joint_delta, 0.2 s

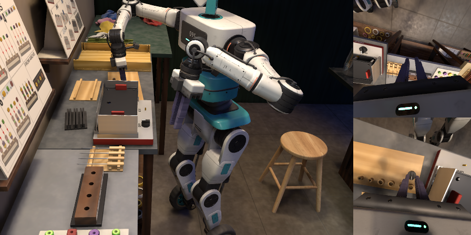R joints 97 59 -108 119 95 -80 73, 355 -244 65, -13 4 -99, 25 97 0, 21. L joints 75 77 -53 123 90 -102 44, 398 349 212, 21 0 -98, 0 100 0, 19. Torso joints 393. Base. Camera 881 1189 806, -43 -75 -51, -88 47 7

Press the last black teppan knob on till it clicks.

R477499491500476520503500 B500500500
